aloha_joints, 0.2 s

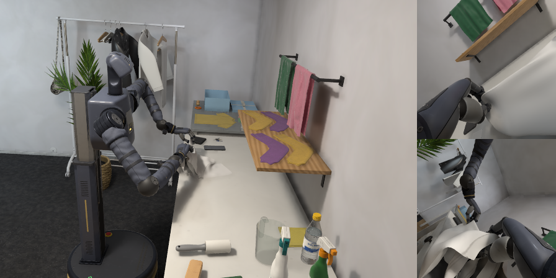R joints 42 28 -80 108 30 -1 -5, 417 123 232, 41 71 -58, -12 67 74, 1, tips 17 42 123, 19 59 125, 5 57 124, -13 53 122, -28 55 110. L joints 6 94 -58 129 -45 -46 129, 432 356 211, 54 0 -84, -84 0 -54, 0, tips 16 -47 121, 22 -61 127, 5 -57 125, -13 -50 122, -28 -53 109. Torso joints 688. Base. Camera 495 -1775 1042, 2 94 -35, 100 0 6
[0.108, 1.644, -1.008, 2.249, -0.793, -0.808, 2.244, 0.00, 0.016, -0.047, 0.121, 0.022, -0.061, 0.127, 0.005, -0.057, 0.125, -0.013, -0.050, 0.122, -0.028, -0.053, 0.109, 0.734, 0.494, -1.391, 1.877, 0.524, -0.022, -0.086, 0.01, 0.017, 0.042, 0.123, 0.019, 0.059, 0.125, 0.005, 0.057, 0.124, -0.013, 0.053, 0.122, -0.028, 0.055, 0.110, 0.688, 0.000, 0.000, 0.000]

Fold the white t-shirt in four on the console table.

[0.040, 1.588, -1.077, 2.206, -1.001, -0.924, 2.352, 0.00, 0.021, -0.079, 0.099, 0.019, -0.031, 0.112, 0.005, -0.044, 0.119, -0.013, -0.051, 0.122, -0.028, -0.053, 0.109, 0.673, 0.501, -1.422, 1.859, 0.465, 0.045, -0.145, 0.00, 0.021, 0.080, 0.099, 0.020, 0.034, 0.114, 0.005, 0.046, 0.119, -0.012, 0.048, 0.119, -0.028, 0.055, 0.110, 0.688, 0.000, 0.000, 0.000]
